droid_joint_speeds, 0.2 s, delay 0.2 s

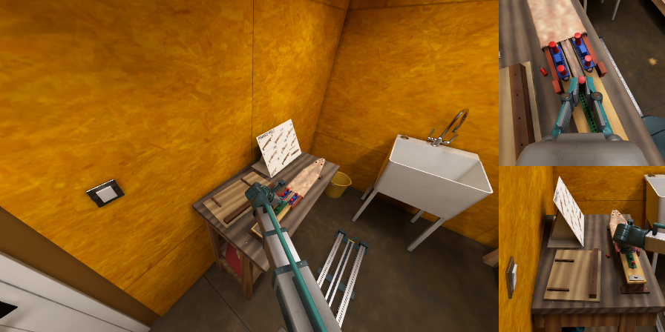R joints -56 88 90 90 -47 -78 81, 568 470 100, 69 -25 -68, -34 -94 0, 11. Torso joints 646. Base. Camera 20 226 788, 60 51 -62, 65 -76 0

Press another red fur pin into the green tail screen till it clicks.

[0.00, -0.04, 0.001, 0.001, -0.01, 0.03, 0.03, 1.00, 0.000, 0.000, 0.000, 0.00]
